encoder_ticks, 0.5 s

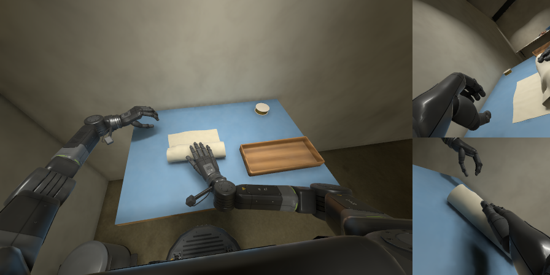R joints 30 32 -81 118 -27 -69 78, 384 -20 16, 42 12 -90, 87 24 44, 30, tips 56 104 74, 27 144 96, 4 153 102, -18 145 97, -40 123 85. L joints 52 30 -46 41 139 -66 -98, 606 179 103, 24 -67 -71, -28 65 -71, 31, tips 15 -24 124, 21 -70 125, 4 -70 125, -13 -69 121, -27 -72 109. Torso joints 348. Base. Head -7 50. Camera 72 -8 615, 62 -8 -78, -12 -99 0
2388,2413,1127,3387,1740,1268,2938,30,56,104,74,27,144,96,4,153,102,-18,145,97,-40,123,85,2640,2390,1522,2514,3632,1299,937,31,15,-24,124,21,-70,125,4,-70,125,-13,-69,121,-27,-72,109,348,0,0,2048,1970,2623

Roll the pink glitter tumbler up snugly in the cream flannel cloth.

2477,2377,1170,3237,1848,1381,2919,29,55,104,74,27,146,93,4,153,101,-18,145,98,-40,123,85,2640,2391,1522,2517,3632,1300,939,31,15,-24,124,21,-70,125,4,-70,125,-13,-70,122,-28,-72,109,348,0,0,2048,1970,2621
